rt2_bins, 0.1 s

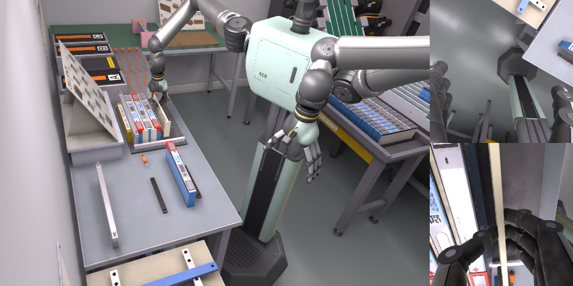R 167 -587 129, -3 2 -100, -91 42 4, 1, tips 0 -10 144, 23 9 146, 0 9 146, -23 8 146. L 423 245 467, 0 0 -100, 0 -100 0, 126, tips 0 76 145, 23 -74 147, 0 -74 147, -23 -74 147. Base. Camera 1116 483 1039, -64 -46 -62, -66 75 12

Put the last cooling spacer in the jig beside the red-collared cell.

0 126 129 124 128 128 128 255 128 128 128 128 128 128 128 128 128 128 128 128 128 128 128 128 128 128 0 128 128 128 128 128 128 128 128 128 128 128 128 128 128 128
